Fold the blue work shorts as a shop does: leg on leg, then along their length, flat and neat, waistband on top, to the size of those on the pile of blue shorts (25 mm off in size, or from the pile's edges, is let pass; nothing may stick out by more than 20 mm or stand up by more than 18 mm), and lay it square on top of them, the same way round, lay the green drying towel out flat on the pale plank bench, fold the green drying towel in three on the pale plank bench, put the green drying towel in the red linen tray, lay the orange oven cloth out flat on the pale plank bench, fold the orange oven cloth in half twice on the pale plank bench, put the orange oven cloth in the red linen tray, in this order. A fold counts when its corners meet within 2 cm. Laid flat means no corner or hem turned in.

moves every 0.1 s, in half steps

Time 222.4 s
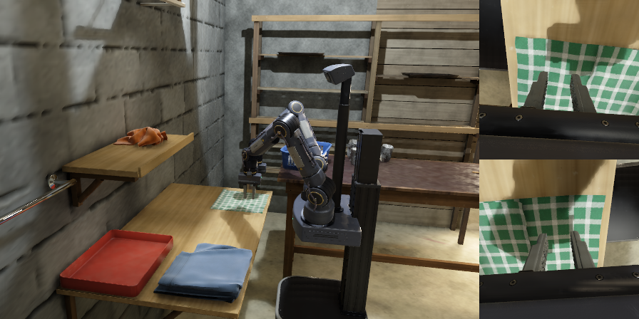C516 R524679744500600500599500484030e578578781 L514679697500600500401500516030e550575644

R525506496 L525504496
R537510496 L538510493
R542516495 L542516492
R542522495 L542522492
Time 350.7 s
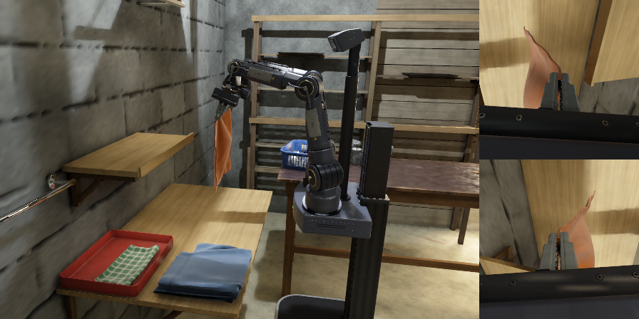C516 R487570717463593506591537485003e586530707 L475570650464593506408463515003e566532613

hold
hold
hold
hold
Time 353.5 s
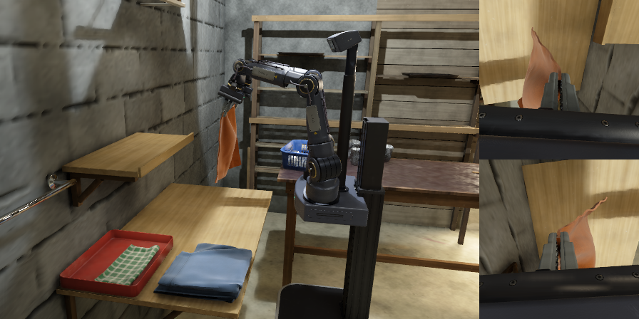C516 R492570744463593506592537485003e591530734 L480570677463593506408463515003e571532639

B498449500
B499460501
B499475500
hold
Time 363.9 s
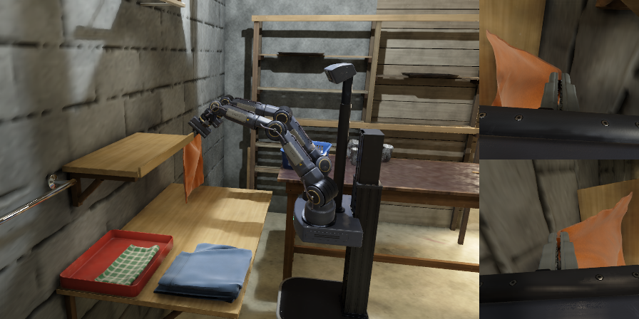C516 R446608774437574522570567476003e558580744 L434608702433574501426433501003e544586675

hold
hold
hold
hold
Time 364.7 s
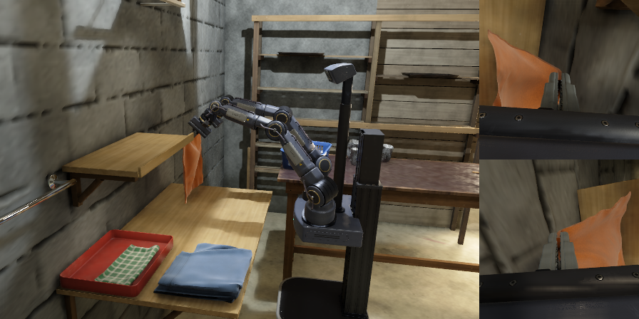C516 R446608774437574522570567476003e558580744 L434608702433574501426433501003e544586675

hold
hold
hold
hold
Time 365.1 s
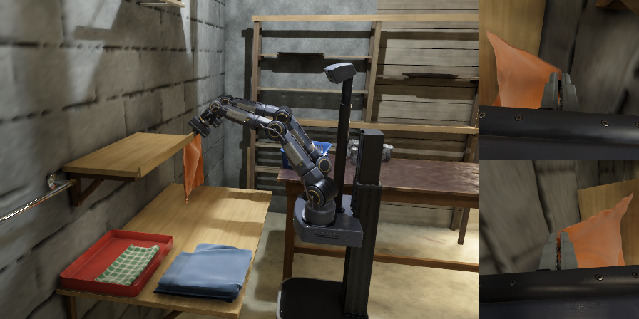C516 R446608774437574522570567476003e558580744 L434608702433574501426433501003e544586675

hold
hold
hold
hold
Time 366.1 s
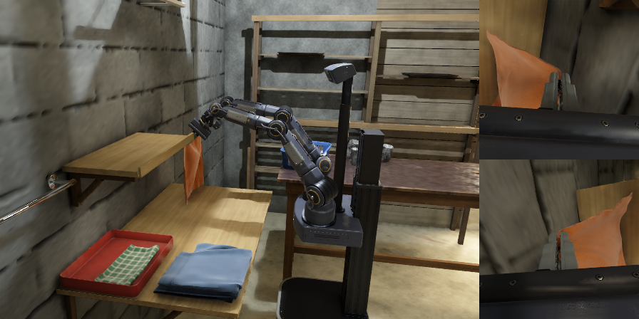C516 R446611774437574522570567476003e559579744 L434612702433574501426433501003e545585675

R510538497 L510536497e516492508
R515536496 L515536496e520486502
R525532493 L526534494
R535530493500498500500 L536532494500502500500
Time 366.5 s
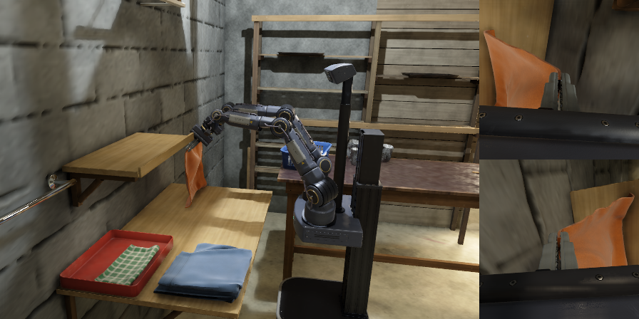C516 R448619773437574522570567476003e563577743 L436619702433574501426433501003e550582676

R542526492 L542526492
R545528492500496500500 L545526492500502500500
R542528492 L542528492500502500500
R539530495500498500500 L539530492500502500500
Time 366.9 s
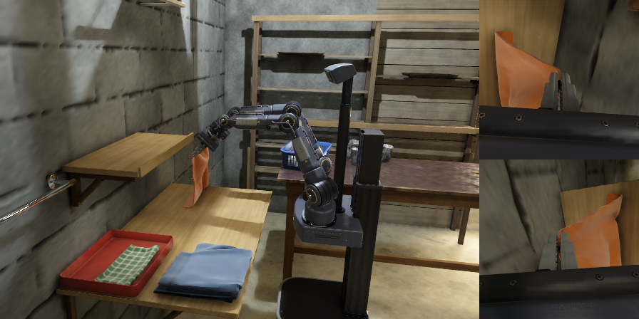C516 R457625772436574520571567478003e571572743 L445625701433574502426433502003e559576674

R538530493500498500500 L538530493500502500500
R538530493500498500500 L537530491500502500500
R538530493500498500500 L537532491500502500500
R536532494500498500500 L537532491500502500500
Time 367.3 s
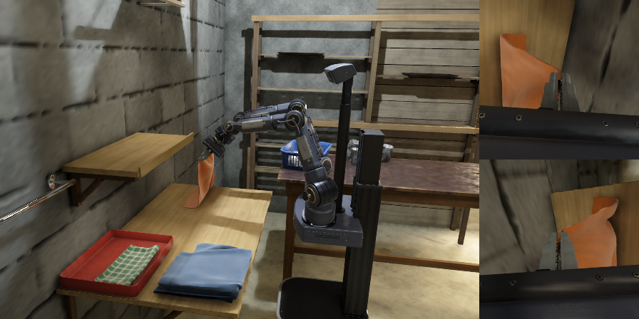C516 R464632771436574519571567479003e577569744 L452632699433574503426433503003e565573673

R536532494500498500500 L536532494500504500500
R538532493500498500500 L538532493
R537532491500496500500e519492498 L538532493499502498500
R537532491 L538532493499504498500
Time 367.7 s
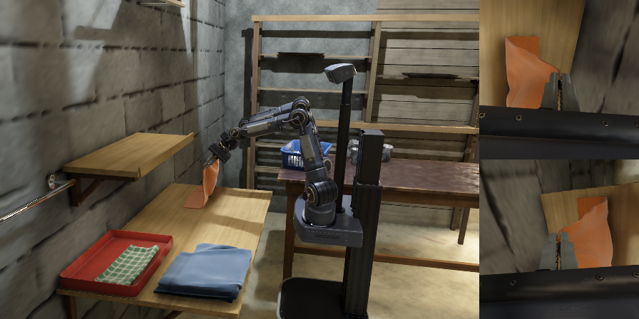C516 R470638770436574518571567480003e581567745 L458638698433574504426433505003e570571672

R538532493500496500500 L536534494
R538532493 L536532494502504499500
R536534494499496498500 L538532493500504500500
R535532493 L537532491500504500500
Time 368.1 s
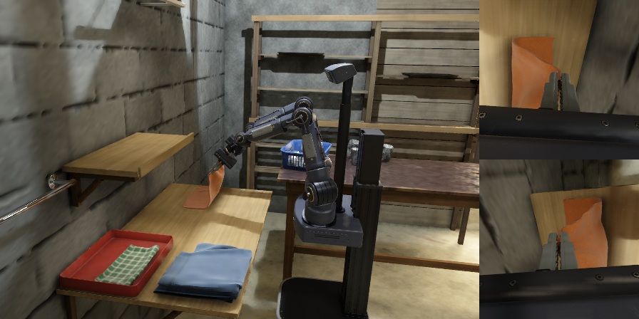C516 R478645769435574516572567481003e585566746 L466645697434575506426433507003e573569670

R536532494502496499500 L535534493500504500500
R536532494502496499500 L536534494502504499500
R535532493500496500500 L535532493500504500500
R535532493500496500500 L535532493499504498500
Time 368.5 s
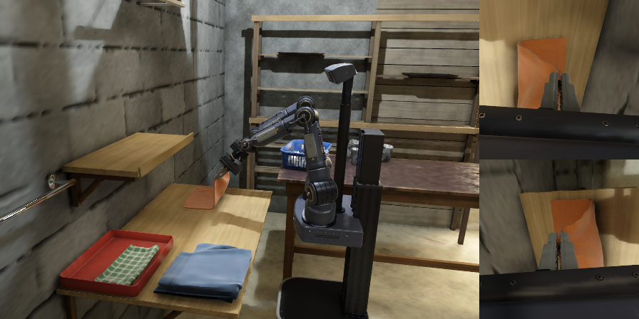C516 R484652767436575515573566484003e588565747 L473652696434575508426434509003e576569670

R538534493500496500500 L536534494499504498500
R538534493500496500500 L538534493500504500500
R535532493499496498500 L536532494500504500500
R537532491499496498500 L537532491500504500500
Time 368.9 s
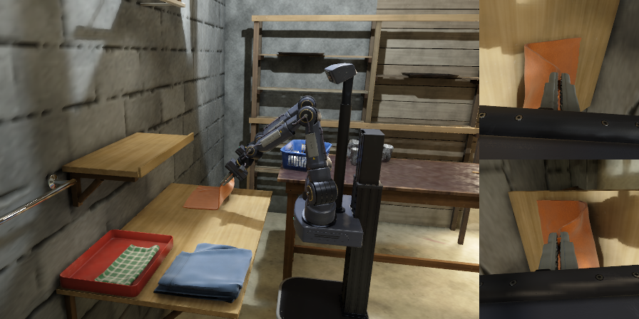C516 R492660766435575512574566486003e590565749 L481660694435575510426434511003e579568671

R536532494500496500500 L535534493
R538534493500496500500 L538534493500504497500
R538534493 L538534493
R537532491 L537532491
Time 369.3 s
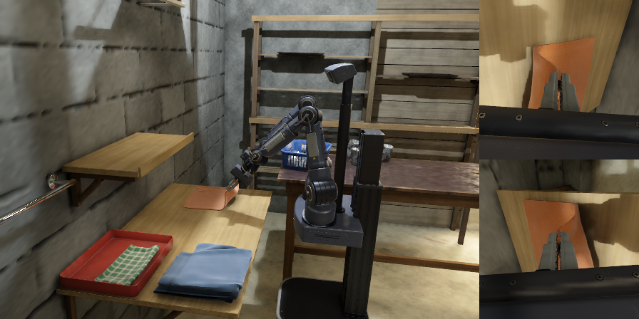C516 R500667765435575511574566487003e590565750 L488667693436576512425435513003e580568672

R538532493502498499500 L538534493500502500500
R536532494 L536532494
R536532494 L538532493
R537532491499498498500 L538532493499502498500
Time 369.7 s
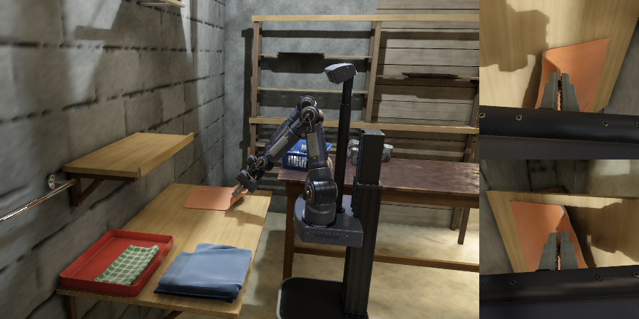C516 R506673764435576510575565488003e589565749 L494673692436576512425435513003e583570676

R538532493 L538532493
R538532493 L535532493
R538532493502498499500 L535532493500502500500
R538532493 L538534493
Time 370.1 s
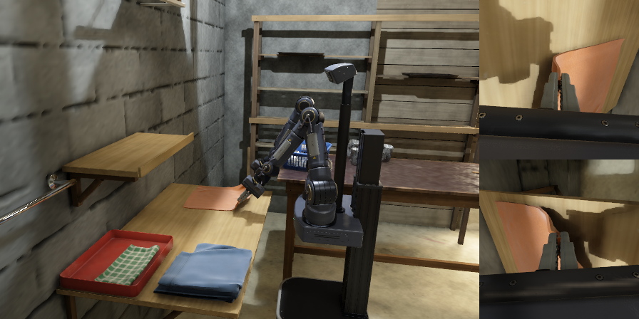C516 R514681762436576509575565489003e586566750 L502681691436576512425435515003e584572681

R533530494 L535530493e498508517
R529526495500498500500 L531524494e497506512
R522518495e486506508 L522518495500502497500e497506510
R518512496 L516514498e500506510
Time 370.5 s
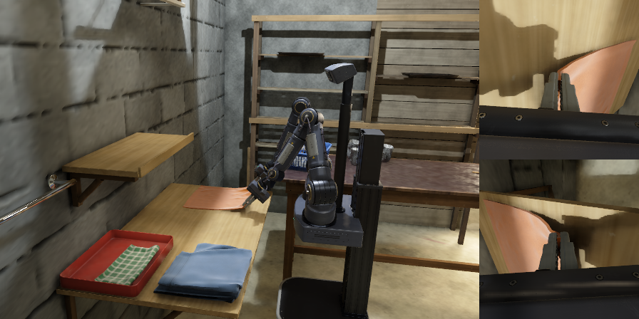C516 R520686761436576509576565490003e582567750 L508686690437577513425436515003e584573684

L509506498e498504504
R503500498 Le498500501
hold
hold
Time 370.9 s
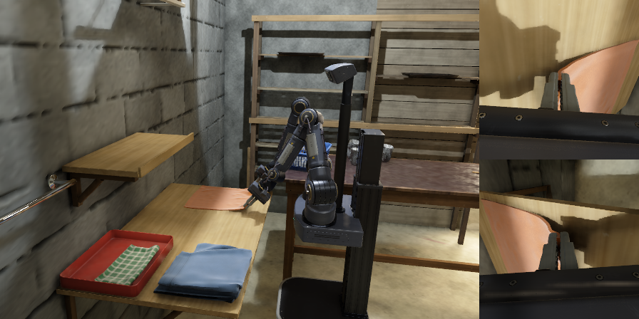C516 R521687761436576509576564490003e581567750 L509687690438577513425436516003e584574685

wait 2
R506500501 L505500496
R510502503 L509502495
R515504503 L515504493
R520504502 L517506492
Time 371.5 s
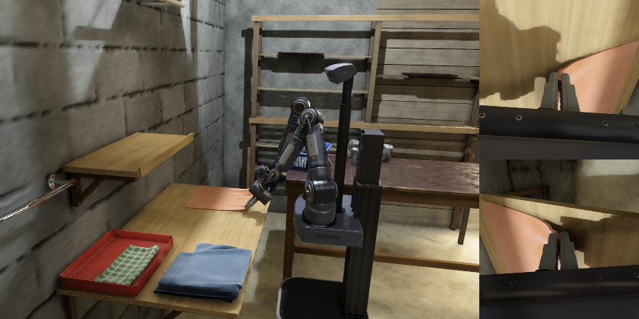C516 R523688762436576509576564490003e581568751 L511688689438577513425436516003e584574685

R522504503 L520506489
R521504501 L520504489
R523504500 L519502492
R521504501 L519502492
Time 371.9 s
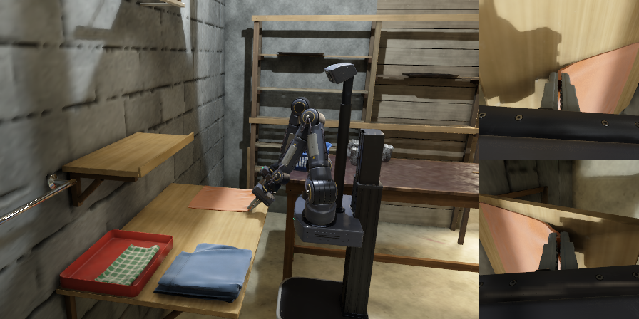C516 R527689762436576509576565490003e581568752 L514689687438577513425436516003e586574686

R518502501 L516502495
R514502499 L513502494
hold
L504500499
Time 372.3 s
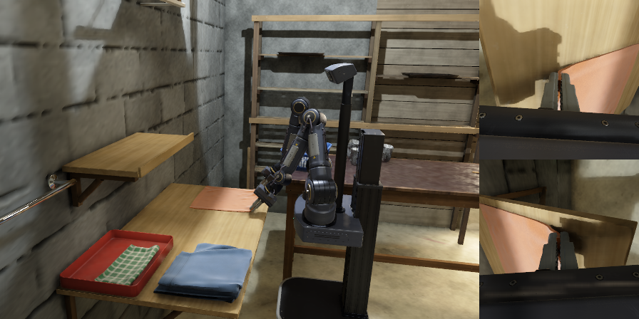C516 R529689762436576509576564490003e581568753 L516690686438577513425436516003e587574686

hold
hold
R502498499500500500509 L502498499501500502509
hold
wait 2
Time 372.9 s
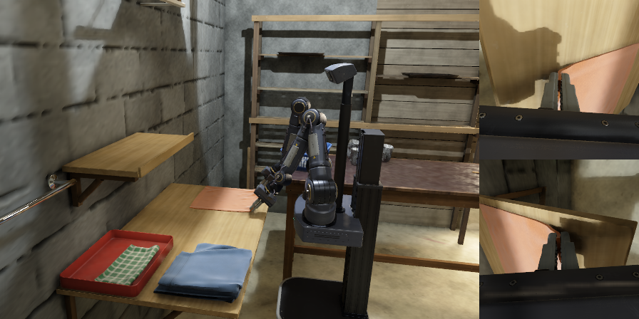C516 R529689762436577509576564490011e582568753 L516690687437577514425436515003e588575687

hold
hold
R502498499500500500510 L502498499498500501510
hold
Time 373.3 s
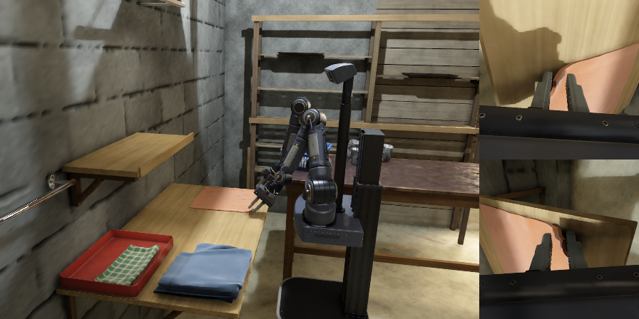C516 R529689762436577509576564490019e582568753 L516690686437577513425436515019e588575687

R500496500500500500506 L500496500500500500506
R500492500 L499492498
R502486499 L502486499
R506478498 L509480498
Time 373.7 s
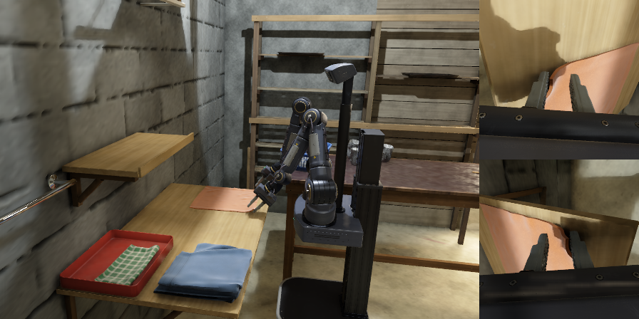C516 R529688762436577509576564490028e584567753 L516688687437577513425436516028e589574685

R515472496 L515474496
R519468495 L519470495
R522468495 L521468494500500500503
R514470499 L516470495
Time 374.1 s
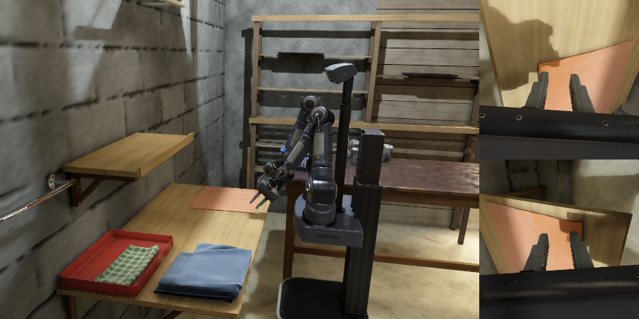C516 R532682762436577509576564490028e597564755 L519683686437577513425436515028e596570679

R506474498 L508474497
R502484499 L502484499
R500492497
hold
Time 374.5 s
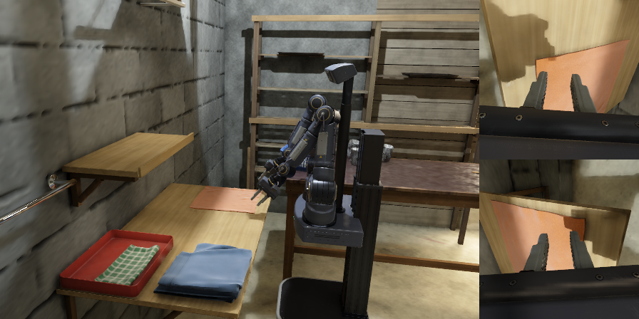C516 R533679762436577509576564490028e605563756 L520679686437577513425436516031e600569675

L500498500
hold
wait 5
L499498498
hold
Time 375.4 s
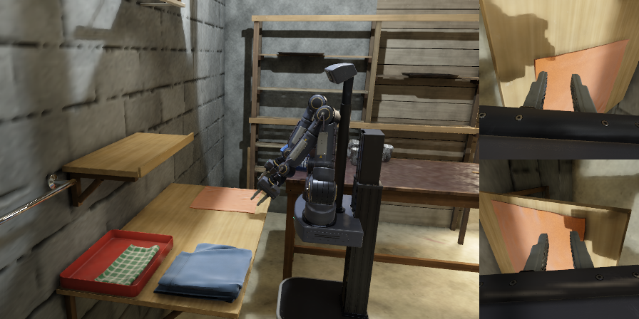C516 R533679762436577509576564490028e605563756 L520679686437577513425436516031e600569675

hold
hold
R493496501499500496500 L491496502500500497500
R480490501499500493503 L481492505499500493500
R463484501498502488500 L466486509497498487500
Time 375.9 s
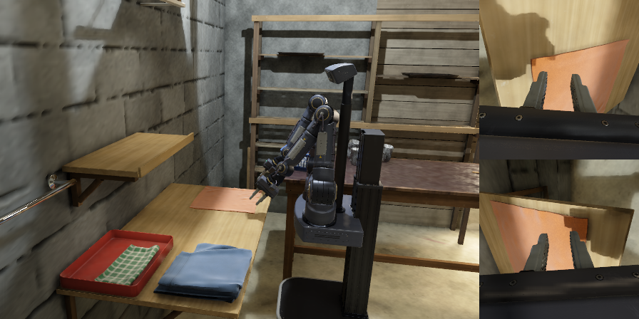C516 R531678762438578508578562489028e604563755 L518678686439578513423438516031e598568673

R453482502498502484504 L456482512496498482500
R443480505497502480500 L443480515497498480500
R434480507497502477500 L435480518495498478503
R430480505496502475500 L431480519496498475500e426504484
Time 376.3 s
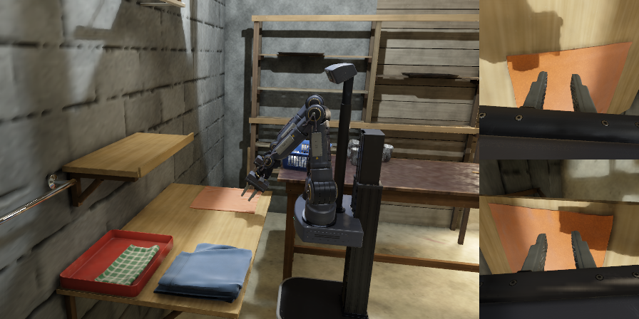C516 R520674763450586508585551487032e598563749 L507675690450586510415449516031e585566666

R430484505496502475500e430512469 L434484519496498475500e425510496
R431490504494502477500 L434490519497496477500
R430496502493504478500 L434496519500496477500
R430500502489504483500 L434500519505496481500
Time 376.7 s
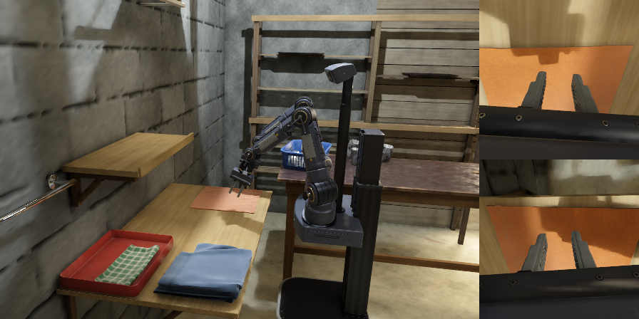C516 R505673764465594505592535483032e583567744 L493673694465594507408465515034e570569666

R429500500484506487500 L431500522511494481500
R429502500481506489500 L432504524513494484500
R426504500483506491500 L432506524513494484500
R426508500483506491500e423548505 L431508522513494484500
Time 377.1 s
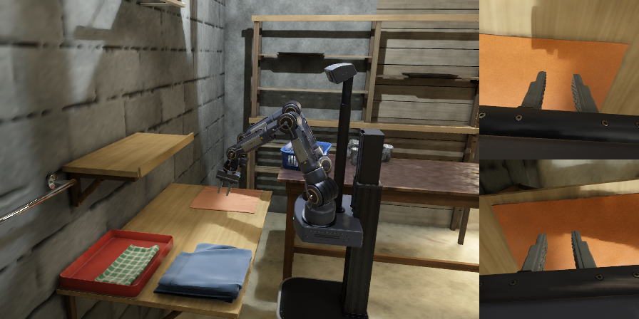C516 R492673764473596496594525477032e568574746 L481673698476596512404474510034e554575666

R426510500483506491500 L429510523513492484500
R428512499484506490500 L431514522513492484500
R428514499484508490500 L433516522513494484500e428564509
R426518497481508489500 L432518521514494486500e428572509
